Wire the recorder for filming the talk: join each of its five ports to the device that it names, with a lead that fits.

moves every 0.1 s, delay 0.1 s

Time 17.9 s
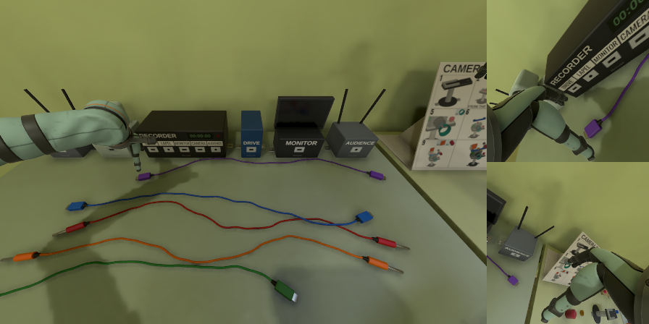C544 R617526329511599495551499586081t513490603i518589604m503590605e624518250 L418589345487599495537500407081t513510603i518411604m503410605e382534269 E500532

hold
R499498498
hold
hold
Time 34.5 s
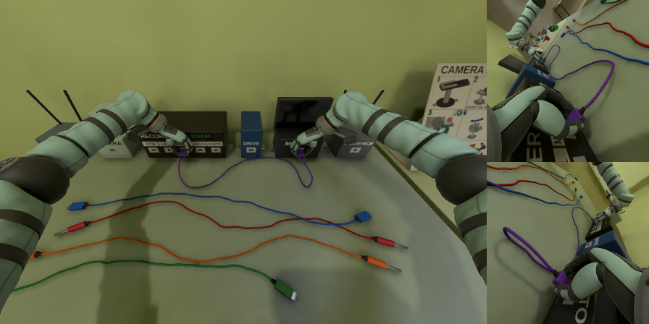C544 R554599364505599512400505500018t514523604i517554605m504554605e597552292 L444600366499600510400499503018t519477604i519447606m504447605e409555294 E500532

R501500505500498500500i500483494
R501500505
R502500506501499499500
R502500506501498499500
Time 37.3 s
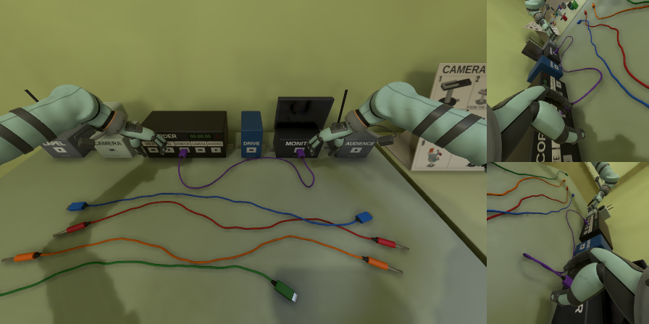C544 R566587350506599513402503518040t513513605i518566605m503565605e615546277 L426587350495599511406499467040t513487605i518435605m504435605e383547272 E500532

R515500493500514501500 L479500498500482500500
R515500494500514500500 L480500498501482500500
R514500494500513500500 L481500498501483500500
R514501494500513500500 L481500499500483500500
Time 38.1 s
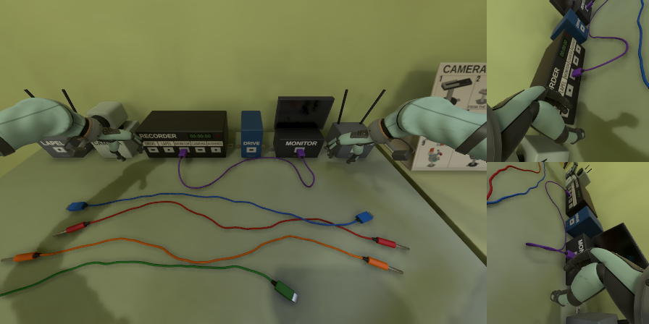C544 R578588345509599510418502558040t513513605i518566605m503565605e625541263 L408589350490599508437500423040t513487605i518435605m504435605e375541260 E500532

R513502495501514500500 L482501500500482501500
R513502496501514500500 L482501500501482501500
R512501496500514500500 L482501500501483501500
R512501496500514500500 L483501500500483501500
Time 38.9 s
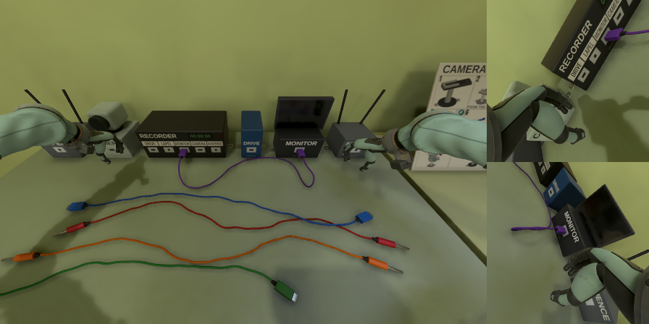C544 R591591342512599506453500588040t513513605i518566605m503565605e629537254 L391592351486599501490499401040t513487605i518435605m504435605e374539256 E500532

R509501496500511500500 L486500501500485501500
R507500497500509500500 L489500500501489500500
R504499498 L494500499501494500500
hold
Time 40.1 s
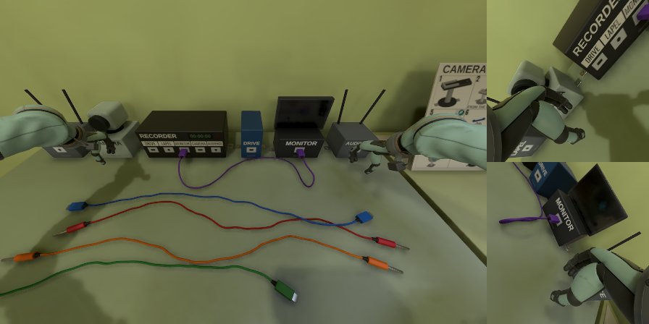C544 R594592341513599504464501593040t513513605i518566605m503565605e629537252 L386592351486599499507500400040t513487605i518435605m504435605e374539256 E500532

R500497497 B471507501
B458510501
B450511501
B448512501
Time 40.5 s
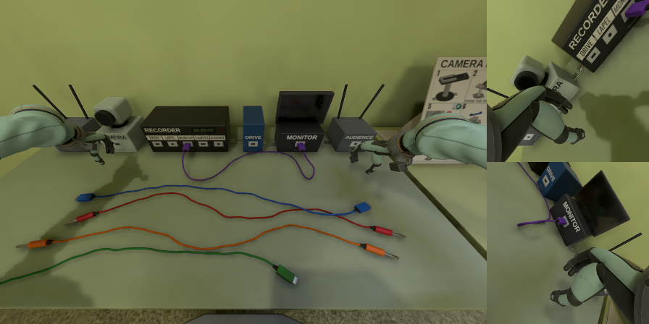C544 R594592340513599504464501593040t513513605i518566605m503565605e629536247 L386592350486599499507500400040t513487605i518435605m504435605e373538251 E500532

B452511501
B461509500
B475506500
B490502500
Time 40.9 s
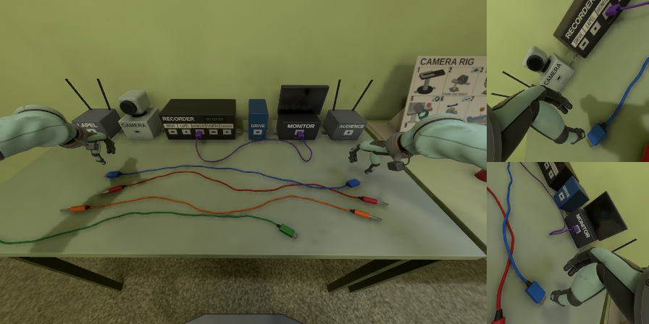C543 R594591342514599505464500593040t513513605i518566605m503565605e630537255 L386592352486599499507500400040t513487605i518435605m504435605e375540259 E500532

hold
hold
hold
L500495495500499500500
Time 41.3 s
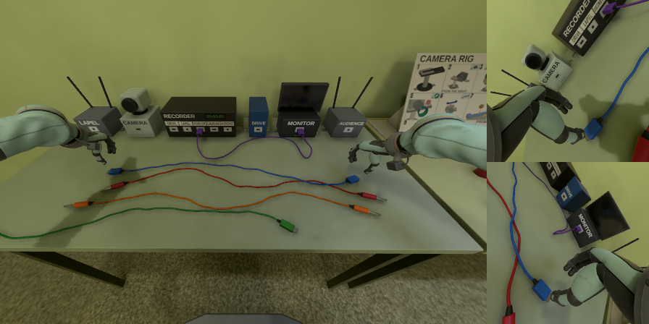C544 R594593342513599504464501593040t513513605i518566605m503565605e629537252 L386593352486599499507500400040t513487605i518435605m504435605e374539257 E500532

hold
hold
L500500500
hold
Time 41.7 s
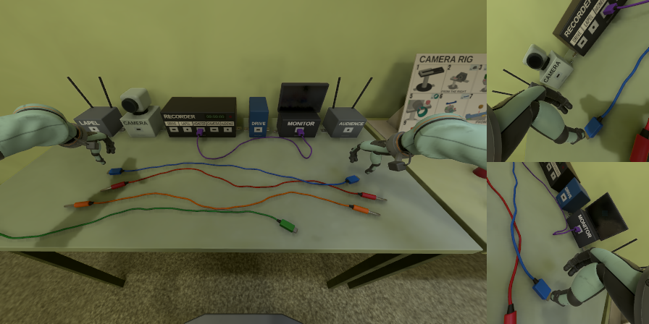C544 R594592341513599505464501593040t513513605i518566605m503565605e629537253 L386592351486599498508500400040t513487605i518435605m504435605e375539258 E500532

hold
R500509497500502500500t500502500i500498500m500498500 L500509497500498500500t500499500i500501500
R501521496501503500500t500505499 L500521496501496500500t500494499i500504499m500502499
R501528497501502500500t500502500 L500527498501497500500t500498500i500502500m500502500
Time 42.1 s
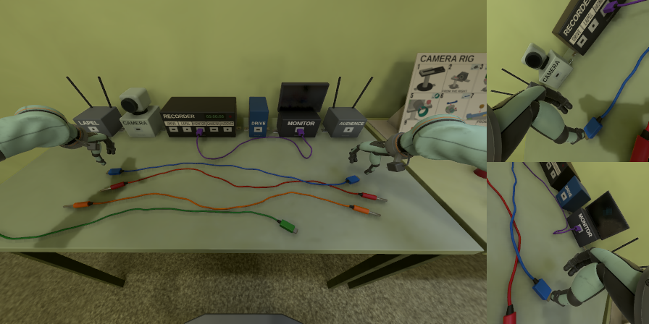C544 R594594341513599504465501594040t513513605i518566605m503565605e629537253 L386594351486599498509499400039t513487605i518435605m504435605e374540257 E500532

R500529498500502500500 L500528499500498500500t500494499i500503500
R500524499500501500500 L500522499t500501500i500499500
R500516499 L500515499
R500507498 L500507498
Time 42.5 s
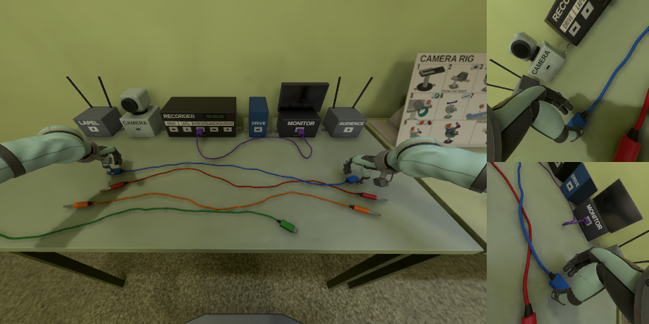C544 R594606340513599504468500595036t513515605i518564605m503563605e630542254 L386606351486599498513500401032t513482604i518438605m504436605e375544259 E500532

hold
hold
Lt500501500
Rt500502500i500498500m500497500 Lt500498500i500502500m500503500
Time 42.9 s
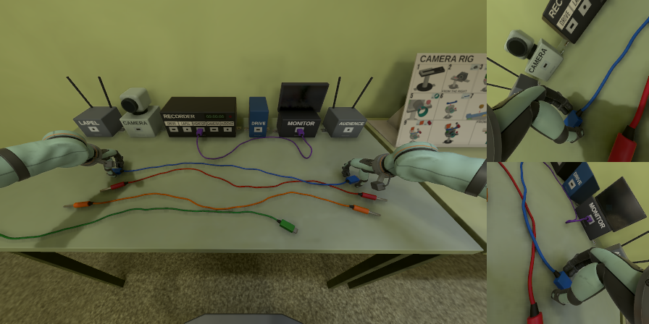C544 R594608340513599504468500595036t513515605i518564605m503563605e630543254 L386608351486599498512500401035t513484604i518436605m504436605e375545259 E500532

Rt500505500i500496500m500495500 Lt500496500i500504500m500505500
R499499500i500496500m500495500 L500499499i500504500
Rt500505500i500496500m500495500 Lt500496500i500504500m499505500
Rt500504500i500496500m500495500 Lt500496500i500504500m499505500
Rt500505500i500496500m500495500 Li500504500m500505500
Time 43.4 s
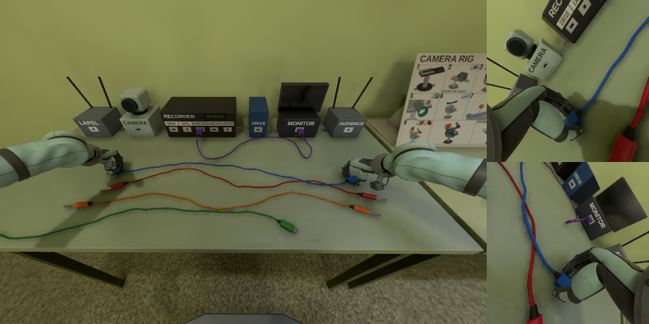C544 R594609341513599504468500595027t513520605i518560605m503558605e629543255 L386609351486599498512500401027t513481604i518440605m504441605e375545259 E500532

Rt500505500i500496500m500495500 L500498499t500496500i500504500m500505500
Rt499500500i500496500m500500499 Lt500501500i500504500m500501500
Ri500496500m500500499 Li500504500
Rt500506499i500499500m500497499 Lt500497499i500501500m500502499
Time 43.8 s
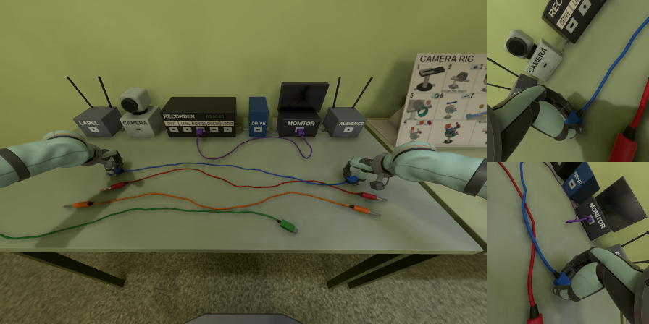C544 R594609341513599504468500595022t513521605i518555605m503555605e629543255 L386609351486599498512500401022t513479605i518445605m503445606e375545259 E500532

Rt501515496i500495498m500494498 Lt501488497i500504498m500505498
Rt502521493i500492497m500492498 Lt501481495i500508497m500507498
Rt502521493i499489496 Lt501480494i500510496
Rm501492497 Lm501507497
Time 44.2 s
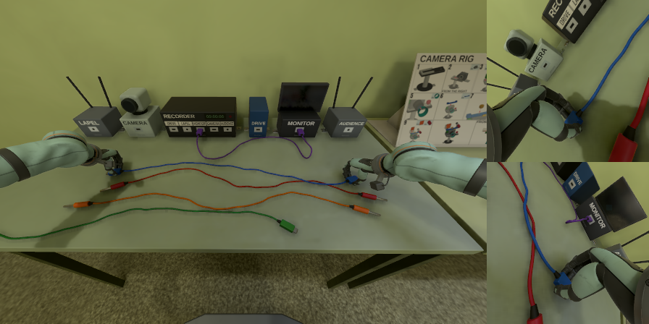C544 R594609341513599504468500595019t513524605i518555605m503555605e629543255 L386609351486599498512500401019t513477604i518446605m503446605e375545259 E500532

Rt501519494m501491497
R500497499 L500497499i499510497
R499491499 L502488499500501500500
R498484499500499500500 L504478499500503500500
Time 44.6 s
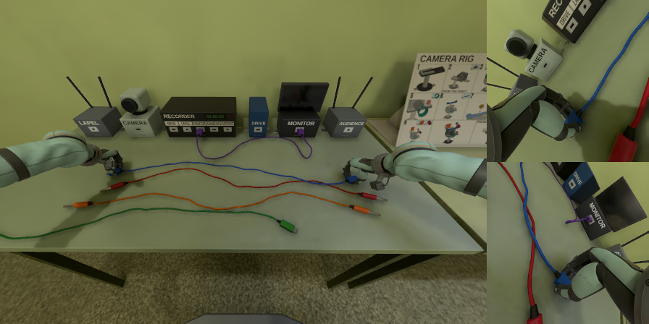C544 R594608341513599504468500595018t513524604i517555605m504555606e629543255 L386608351486599498512500401018t513477604i518446604m504446605e375545259 E500532

R495477499500497500500 L511469498501507500500
R491472499500495500500 L518466496501511500500
R485473500500492501500 L521474496500515500500
R480478501500489500500 L522486497499517500500
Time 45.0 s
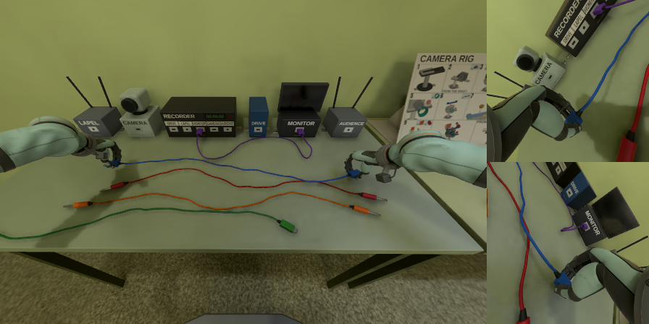C544 R591598341513599505462500593018t513524604i517555605m504554606e629539254 L391595350486599501499501400018t513477604i518446605m504446605e374540257 E500532

R477486501500487500500 L523492498500517499500
R477492501500487501500 L523495498500518499500
R478494501500487501500 L523495497500518500500
R478494500500486500500 L523495496500517500500
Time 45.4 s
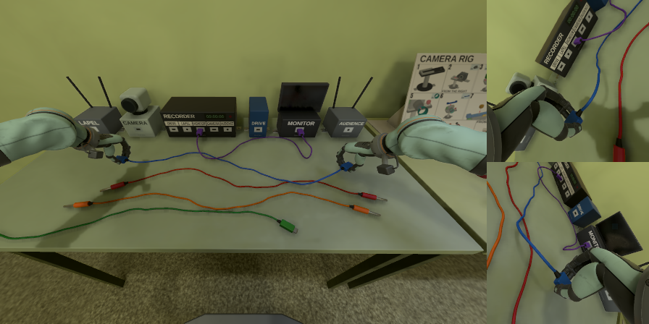C544 R582593342512599507447500585018t513524604i517555605m504554606e628539257 L400593349486599503475500403018t513477604i518446605m504446605e374540257 E500532

R478496500500486500500 L522496496500517499500
R478496501500487500500 L522496497500518499500
R478496501500487500500 L522497497500517500500e504503509
R478497500500486501500e492503514 L522498497500517500500e504502509
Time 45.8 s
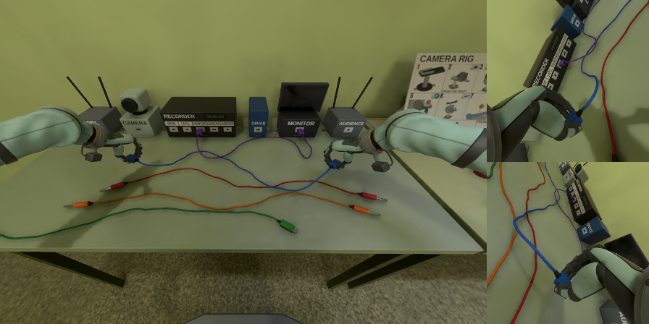C544 R572591342510599509430500572018t513524604i517555605m504554606e626541262 L411591349488599507450500413018t513477604i518446605m504446605e375541259 E500532

R478498500500486501500 L522497496500518500500
R478497501501487500500 L522497496500518500500
R478497501501487500500 L522498497500517499500
R478497500500487501500 L521498497500517499500
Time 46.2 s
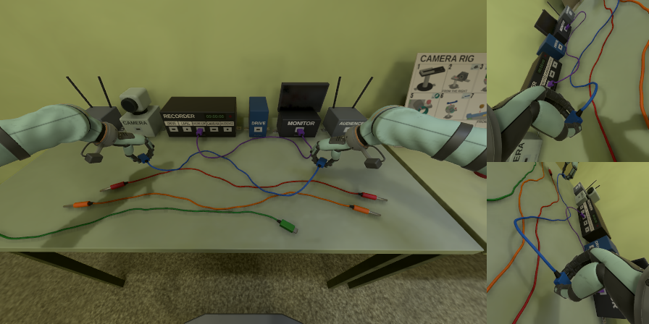C544 R562591343508599512417500556018t513524604i517555605m504554606e622543268 L421591348490599510428500430018t513477604i518446605m504446605e376542262 E500532

R478498500500487501500 L522498497500517500500
R478498500500486500500 L523497497500517500500
R479498501500486500500 L522497496500518500500
R479498501500487500500 L522498496500518500500
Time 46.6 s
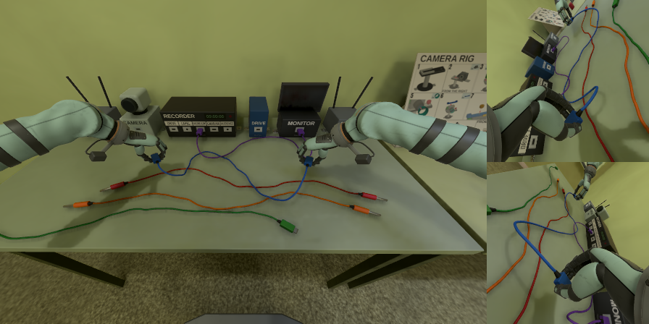C544 R552590344505599513407500537018t513524604i517555605m504554606e618546274 L431590347493599512413500452018t513477604i518446605m504446605e379545267 E500532

R478498500500487500500 L522498497500517500500
R478498500501487500500t501519494i500489497m500491496 L522499497500517500500
R479498500501487501500 L521499497500517499500
R481498500500488500500 L521498497500516499500
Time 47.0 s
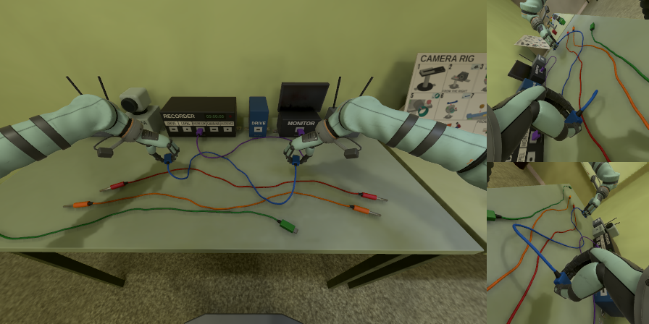C544 R542590344502599514401500517018t513524604i517555605m504554606e611549281 L440590346497599514403500477018t513477604i518446605m504446605e384548273 E500532

R485498500500491500500 L518498497500514500500
R489498500500493500500 L514498497500511500500
R494498499 L508498498500506500500
hold
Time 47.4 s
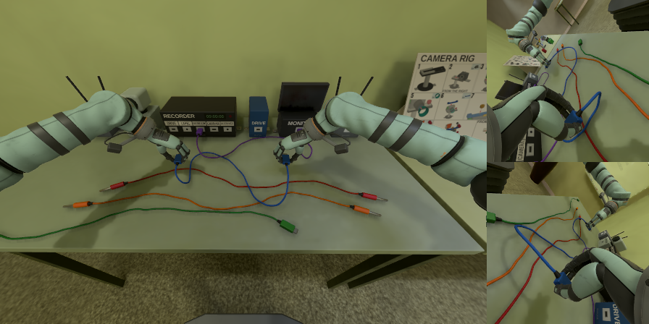C544 R535590345500599514400500501018t513524605i517555605m503554605e605550286 L448590345500599514400501499018t513477604i518446605m504446605e389551278 E500532

hold
R500499499
R500499499 Lt502482495m500508497
hold
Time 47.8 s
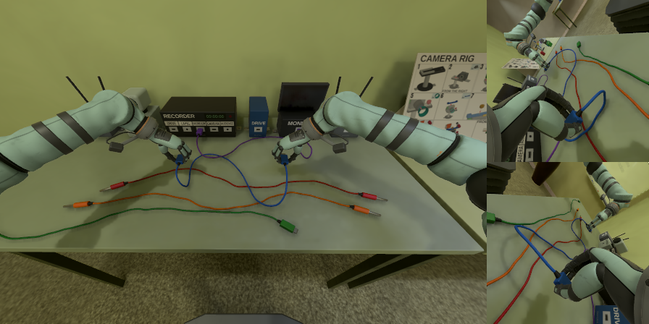C544 R534590345500599514400500501018t513524605i517555605m503554605e605551286 L449590345501599514400501500018t513477604i518446605m504446605e389551279 E500532

L499499499
hold
hold
hold
B501502500
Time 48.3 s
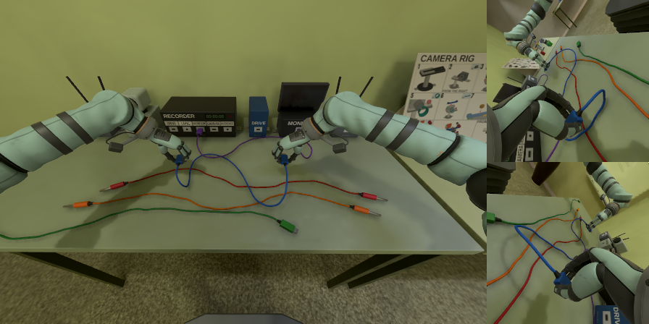C544 R534590345500599514400500501018t513524605i517555605m503554605e605550286 L449590345501599514400501500018t514477604i518446605m503446605e389551279 E500532

B505510500
R499499499500499500500 B510520500
L496501501500500500500 B515530500
B520538500
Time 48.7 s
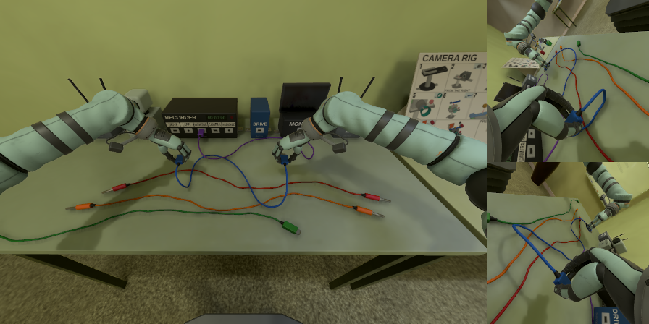C544 R533590345499599514400499500018t513524605i517555605m503554605e603551288 L448590346500599514400500500018t514477604i518446605m503446605e387551280 E500532

B524545500
R499498500 B527551500
B529555500
B529556500
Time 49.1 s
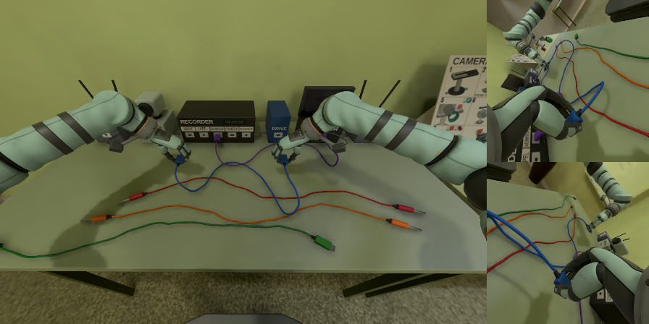C544 R534590345500599514400500500018t513524605i517555605m503554605e604551287 L449590345500599514400500500018t514477604i518446605m503446605e389551279 E500532

B529556500
B528554500
B526550500
B523544501
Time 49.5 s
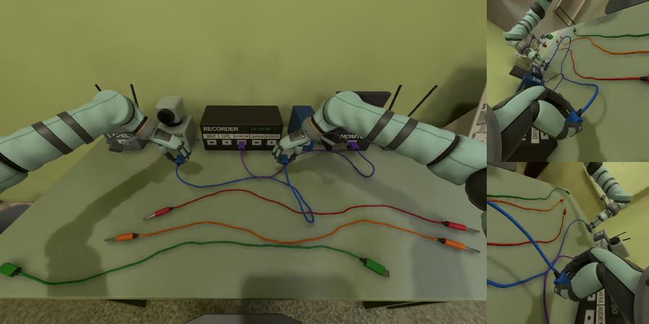C544 R534590345500599514400500500018t513524605i517555605m503554605e605551286 L449591345500599514400500500018t514477604i518446605m503446605e390551279 E500532

B519536501
B514527500
Lt500482494 B509517500
B504507500
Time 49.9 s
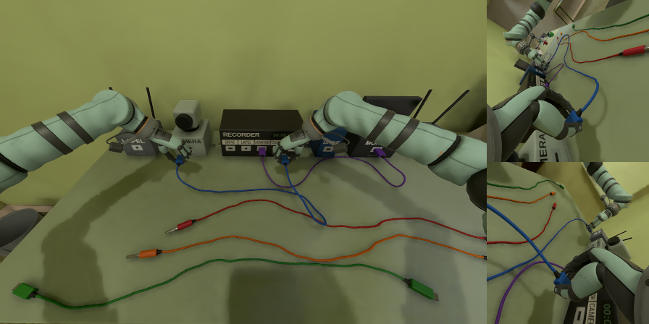C544 R535590344500599514400500500018t513524605i517555605m503554605e607550285 L450591345501599513400501500018t514477604i518446605m503446605e391551278 E500532

hold
hold
L500498499
hold
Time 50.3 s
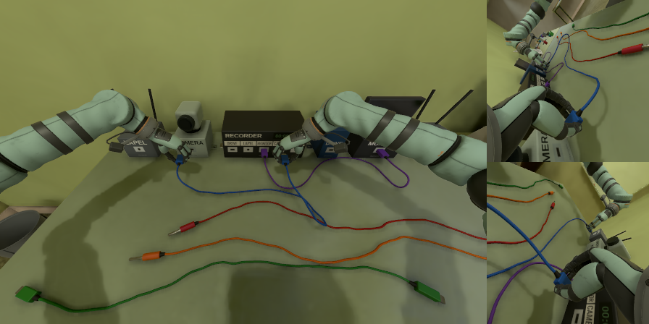C544 R534590345500599514400500500018t513524605i517555605m503554605e604551287 L449590345500599514400500500018t514477604i518446605m503446605e388551279 E500532

hold
hold
hold
hold
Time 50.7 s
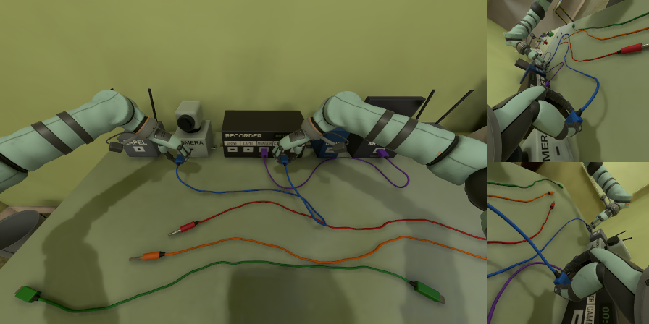C544 R534590345500599514400500500018t513524605i517555605m503554605e605551286 L449590345500599514400500500018t514477604i518446605m503446605e389551279 E500532

R502504505500499500500 L502503505500502500500
R502510512501498500500 L504509512500503501500
R503514517501498500500 L505514517500504501500
R504515519 L505515519500504501500
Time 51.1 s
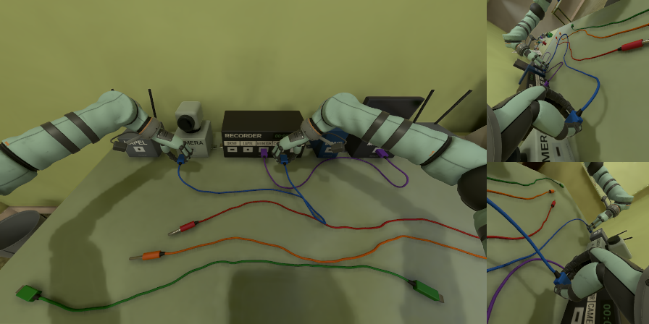C544 R535594349500599514400500498018t513524605i517555605m503554605e602554289 L450594349500599513400499504018t514477604i518446605m503446605e394554284 E500532

R502512519501499499500 L504511519501503501500
R501507517t501518494i500490497m500490496 L502506518501501501500
R500502514 L500503514
R499499510 L500500510
